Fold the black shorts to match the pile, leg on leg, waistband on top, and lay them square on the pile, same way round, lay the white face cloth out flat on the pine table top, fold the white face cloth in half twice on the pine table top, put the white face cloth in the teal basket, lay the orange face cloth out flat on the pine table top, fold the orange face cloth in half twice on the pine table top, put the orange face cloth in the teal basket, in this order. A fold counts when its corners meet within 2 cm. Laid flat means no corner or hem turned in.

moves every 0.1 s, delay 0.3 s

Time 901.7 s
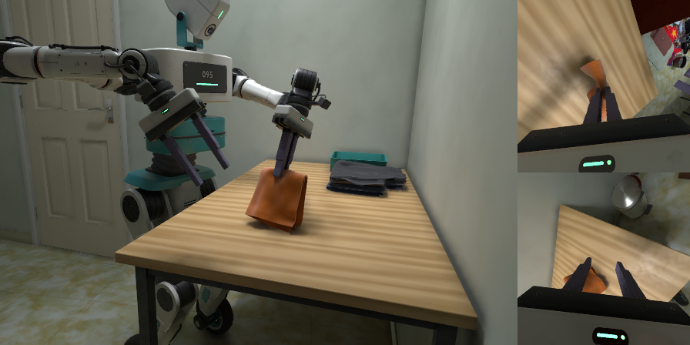C512 R477541429555583495417556507059e366484447 L515552471475592470441461429010e530509564

L507504509499500501500
L506503508499500501500
L506504508499500501500
L506504508499500501500
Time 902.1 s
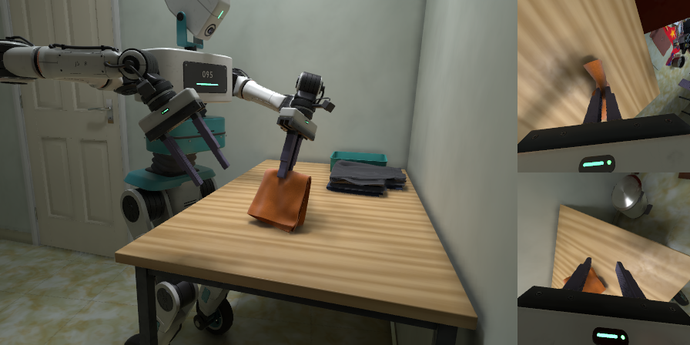C512 R477541429555583495417556507059e366484447 L518554474474592469441460430010e533511568

L507504508498500502500e507503513
L507504508
L507504508498500501500
L505504507
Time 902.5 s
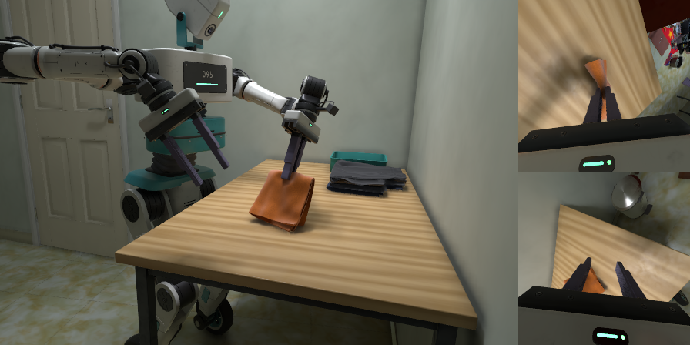C512 R477541429555583495417556507059e366484447 L521555478473590467442457431010e535514572

L504503506499500501500
L504502504499500501500
L503501502
L501501501
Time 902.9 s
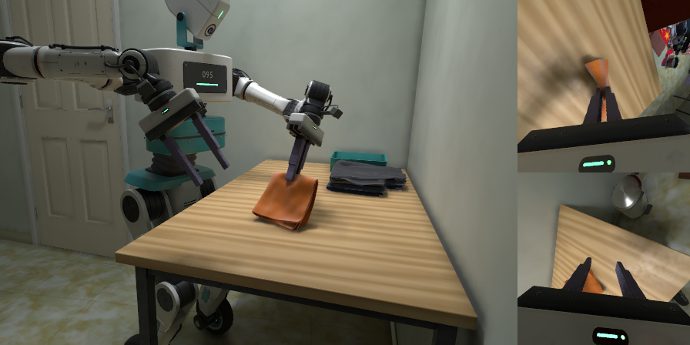C512 R477541429555583495417556507059e366484447 L524557481471589465443454432010e537515578

hold
hold
hold
hold
